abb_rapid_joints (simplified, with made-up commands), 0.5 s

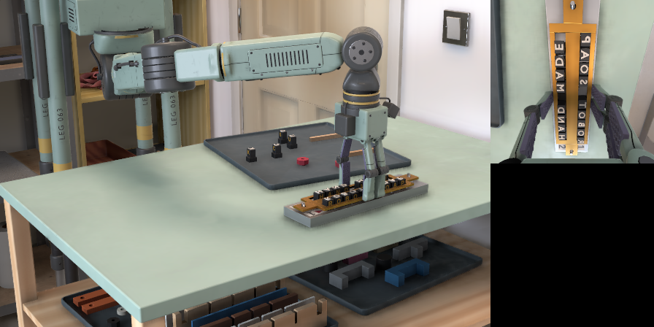R joints 8 103 -89 63 -79 96 -46, 806 265 40, -1 0 -100, 98 21 -1, 64. Torso joints 529. Base. Camera 2009 -460 534, -88 37 -31, 39 92 -2
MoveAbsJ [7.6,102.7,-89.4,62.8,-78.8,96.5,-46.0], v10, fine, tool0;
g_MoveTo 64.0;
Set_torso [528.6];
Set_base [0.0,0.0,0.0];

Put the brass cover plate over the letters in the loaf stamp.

MoveAbsJ [7.7,102.3,-89.5,63.2,-79.0,96.1,-45.9], v10, fine, tool0;
g_MoveTo 76.3;
Set_base [0.0,0.1,0.0];
